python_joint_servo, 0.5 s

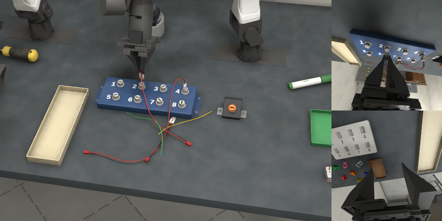R joints 1 25 75 80 90 2, 396 -295 116, -1 0 -100, 1 100 0, 75. L joints 62 2 116 48 115 59, 240 42 67, 48 0 -88, 1 100 0, 10. Camera 1236 325 1000, -67 -15 -72, -19 98 -3
right.servo_j([0.015, 0.437, 1.314, 1.404, 1.575, 0.027])
right.gripper.move(0.075)
left.servo_j([1.084, 0.033, 2.017, 0.842, 2.008, 1.022])
left.gripper.move(0.010)

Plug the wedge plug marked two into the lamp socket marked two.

left.servo_j([1.098, 0.020, 2.052, 0.804, 2.037, 1.027])
left.gripper.move(0.000)
